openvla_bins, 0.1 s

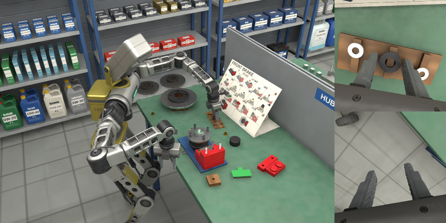R 4 242 1416, 5 81 58, 98 6 -18, 46. L 288 29 1877, 18 79 59, 21 55 -80, 40. Base. Camera 1149, -5 -81 -58

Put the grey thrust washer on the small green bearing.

128 128 128 128 128 128 106 128 128 128 128 128 128 1 128 128 128
